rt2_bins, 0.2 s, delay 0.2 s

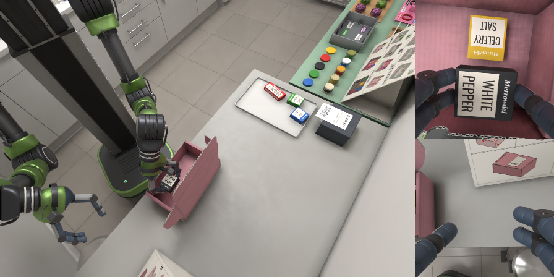R 664 -102 214, 49 22 -84, 38 -92 -2, 56, tips 0 -37 145, 12 36 146, -12 36 146. L 622 129 81, 24 11 -97, 41 -91 0, 52, tips 0 36 145, 12 -34 146, -12 -34 146. Base. Camera 961 151 844, -46 21 -87, 55 83 -9

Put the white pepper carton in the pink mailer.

0 128 128 128 128 128 128 143 128 128 128 128 128 128 128 128 128 128 128 119 128 128 128 178 128 128 128 128 128 128 128 128 128 128 128 128
